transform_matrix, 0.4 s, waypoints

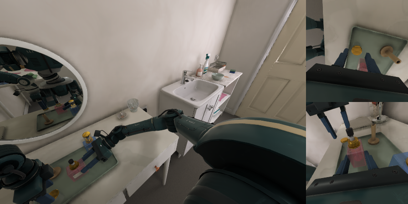R 489 40 45, -6 95 -30, 100 6 0, 44. L 436 145 81, 0 0 -100, 100 6 0, 52. Base. Camera 99 -56 550, 65 -53 -55, -63 -78 0
right matrix: -0.016 0.998 -0.060 0.489 0.302 0.062 0.951 0.040 0.953 -0.003 -0.302 0.045; gripper: 0.044
left matrix: -0.059 0.998 0.001 0.436 0.998 0.059 0.005 0.145 0.005 0.001 -1.000 0.081; gripper: 0.052
base: 0.000 0.000 0.000

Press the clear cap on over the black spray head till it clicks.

right matrix: -0.013 0.998 -0.065 0.489 0.298 0.066 0.952 0.040 0.955 -0.007 -0.298 0.045; gripper: 0.034
left matrix: -0.060 0.998 -0.010 0.436 0.998 0.060 0.004 0.145 0.004 -0.010 -1.000 0.075
